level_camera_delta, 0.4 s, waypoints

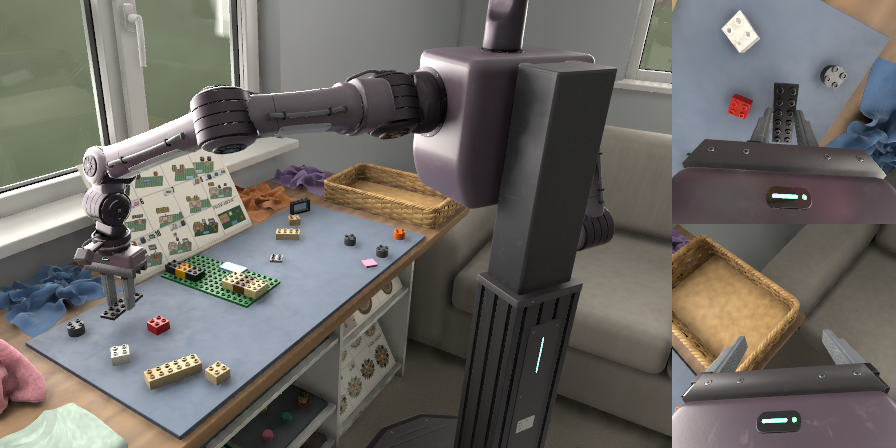R 417 525 1586, -13 74 66, 98 -1 20, 110. L -416 616 972, -1 100 0, -95 -1 30, 31. Base. Camera 683, 1 41 91, 100 -3 0

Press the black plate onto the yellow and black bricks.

R500500500 L542487609500415499469 B500500500
